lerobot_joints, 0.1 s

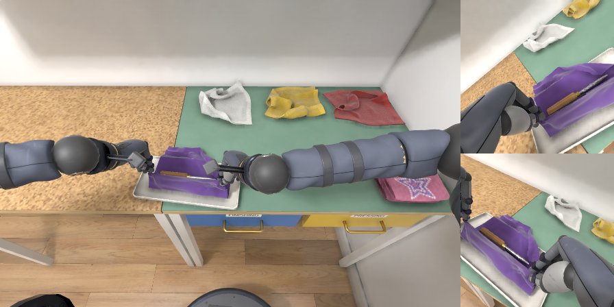R joints 79 25 -105 119 -150 63 -73, 436 55 884, -7 34 -94, 98 20 0, 0, tips 14 40 125, 21 50 125, 4 48 126, -13 47 122, -28 49 109. L joints 84 76 -108 130 39 -49 71, 447 261 890, -1 -11 -99, -100 8 0, 0, tips 12 -53 122, 20 -53 126, 2 -48 126, -12 -47 122, -28 -49 109. Torso joints 697. Base. Head 5 52. Camera 125 7 1401, 61 5 -79, 9 -100 0
{"right_j1.pos": 78.7, "right_j2.pos": 25.0, "right_j3.pos": -104.9, "right_j4.pos": 119.2, "right_j5.pos": -149.8, "right_j6.pos": 62.7, "right_j7.pos": -72.7, "right_grip.pos": 0, "right_thumb_x.pos": 13.8, "right_thumb_y.pos": 40.2, "right_thumb_z.pos": 125.0, "right_index_x.pos": 20.9, "right_index_y.pos": 49.9, "right_index_z.pos": 125.5, "right_middle_x.pos": 4.3, "right_middle_y.pos": 48.0, "right_middle_z.pos": 125.9, "right_ring_x.pos": -12.6, "right_ring_y.pos": 47.2, "right_ring_z.pos": 121.6, "right_little_x.pos": -28.0, "right_little_y.pos": 48.9, "right_little_z.pos": 108.8, "left_j1.pos": 83.9, "left_j2.pos": 75.9, "left_j3.pos": -108.2, "left_j4.pos": 129.6, "left_j5.pos": 39.0, "left_j6.pos": -49.1, "left_j7.pos": 71.1, "left_grip.pos": 0, "left_thumb_x.pos": 11.8, "left_thumb_y.pos": -53.5, "left_thumb_z.pos": 121.9, "left_index_x.pos": 19.8, "left_index_y.pos": -53.0, "left_index_z.pos": 126.3, "left_middle_x.pos": 2.0, "left_middle_y.pos": -47.7, "left_middle_z.pos": 125.9, "left_ring_x.pos": -12.4, "left_ring_y.pos": -47.4, "left_ring_z.pos": 121.9, "left_little_x.pos": -27.8, "left_little_y.pos": -49.4, "left_little_z.pos": 109.2, "t1.pos": 696.6, "forward.pos": 0.0, "left.pos": 0.0, "turn_left.pos": 0.0, "pan.pos": 4.9, "tilt.pos": 51.9}

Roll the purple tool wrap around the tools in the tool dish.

{"right_j1.pos": 78.9, "right_j2.pos": 25.1, "right_j3.pos": -104.9, "right_j4.pos": 118.8, "right_j5.pos": -149.2, "right_j6.pos": 62.2, "right_j7.pos": -73.0, "right_grip.pos": 0, "right_thumb_x.pos": 17.3, "right_thumb_y.pos": 63.2, "right_thumb_z.pos": 115.6, "right_index_x.pos": 19.3, "right_index_y.pos": 38.5, "right_index_z.pos": 120.9, "right_middle_x.pos": 4.8, "right_middle_y.pos": 40.7, "right_middle_z.pos": 122.0, "right_ring_x.pos": -12.6, "right_ring_y.pos": 48.0, "right_ring_z.pos": 121.6, "right_little_x.pos": -28.0, "right_little_y.pos": 48.8, "right_little_z.pos": 108.7, "left_j1.pos": 83.9, "left_j2.pos": 75.6, "left_j3.pos": -108.2, "left_j4.pos": 129.1, "left_j5.pos": 39.2, "left_j6.pos": -48.9, "left_j7.pos": 70.9, "left_grip.pos": 0, "left_thumb_x.pos": 17.1, "left_thumb_y.pos": -66.6, "left_thumb_z.pos": 116.3, "left_index_x.pos": 19.2, "left_index_y.pos": -36.2, "left_index_z.pos": 119.4, "left_middle_x.pos": 4.2, "left_middle_y.pos": -41.0, "left_middle_z.pos": 122.5, "left_ring_x.pos": -12.3, "left_ring_y.pos": -47.9, "left_ring_z.pos": 121.9, "left_little_x.pos": -27.7, "left_little_y.pos": -49.4, "left_little_z.pos": 109.2, "t1.pos": 696.6, "forward.pos": 0.0, "left.pos": 0.0, "turn_left.pos": 0.0, "pan.pos": 4.9, "tilt.pos": 51.9}
